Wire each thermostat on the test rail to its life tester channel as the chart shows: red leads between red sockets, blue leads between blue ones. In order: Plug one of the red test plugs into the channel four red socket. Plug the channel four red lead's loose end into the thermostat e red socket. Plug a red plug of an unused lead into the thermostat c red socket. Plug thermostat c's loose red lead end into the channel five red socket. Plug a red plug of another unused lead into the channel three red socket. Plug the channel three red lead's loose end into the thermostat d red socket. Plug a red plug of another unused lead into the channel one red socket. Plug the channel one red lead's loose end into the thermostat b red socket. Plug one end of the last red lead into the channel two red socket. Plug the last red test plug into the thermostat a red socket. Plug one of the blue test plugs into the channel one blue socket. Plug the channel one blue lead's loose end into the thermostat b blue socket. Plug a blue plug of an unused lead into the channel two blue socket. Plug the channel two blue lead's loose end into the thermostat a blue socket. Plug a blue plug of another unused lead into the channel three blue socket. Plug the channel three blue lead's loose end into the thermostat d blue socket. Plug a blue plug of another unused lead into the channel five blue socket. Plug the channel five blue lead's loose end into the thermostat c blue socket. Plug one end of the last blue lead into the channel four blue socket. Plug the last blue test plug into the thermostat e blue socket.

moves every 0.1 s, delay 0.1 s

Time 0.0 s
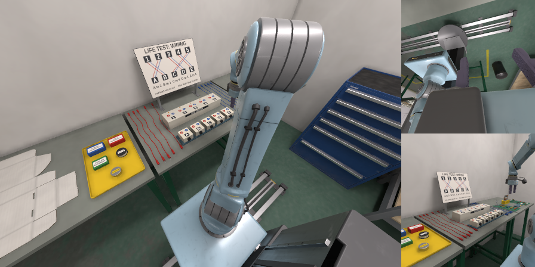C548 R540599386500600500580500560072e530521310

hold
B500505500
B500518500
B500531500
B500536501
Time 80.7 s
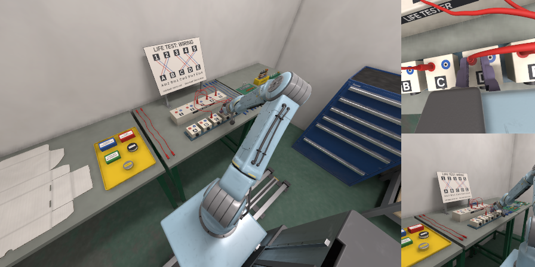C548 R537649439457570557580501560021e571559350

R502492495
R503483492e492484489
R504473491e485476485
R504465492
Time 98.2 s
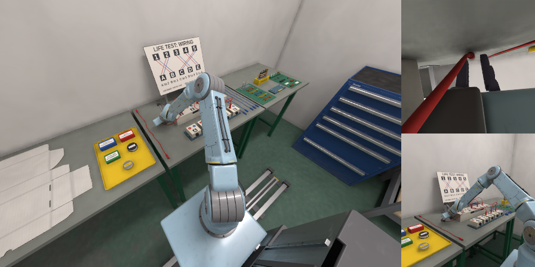C548 R430660428446571545435499424021e509570373

R500501500
R500501500500500500479
hold
hold
hold
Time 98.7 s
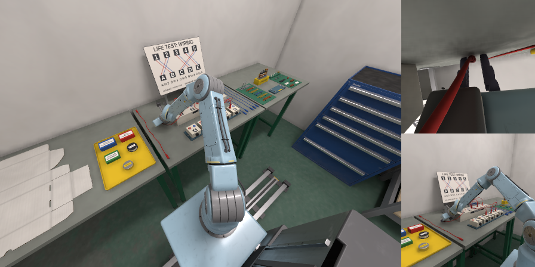C548 R430661428446571545435499424021e509570374

hold
hold
hold
hold
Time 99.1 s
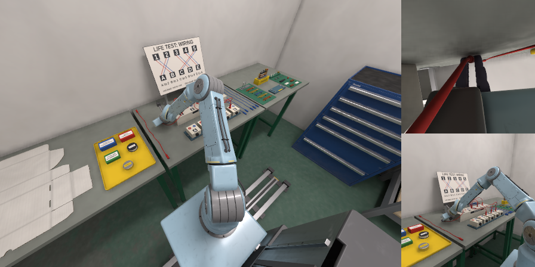C548 R430661428446571545435499424011e509570374

hold
hold
R504489496
R508477493500499499500
R512466492501497498500
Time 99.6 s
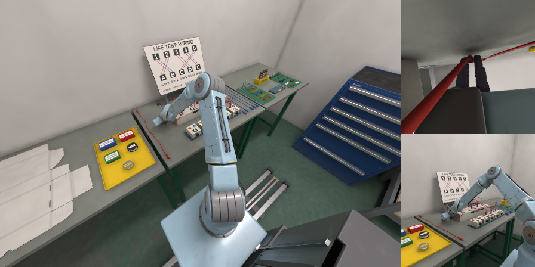C548 R432656427446571545436499424010e510565371

R514462492500494495500
R516460493501489491500
R515460493502483488500
R516462495502479485500e481470466
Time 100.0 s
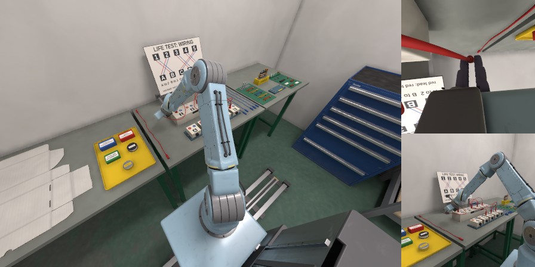C548 R438639423447576538450508414010e506548356

R516463495502477484500
R515466495501475484500
R514468496501474485500
R513472497502474487500
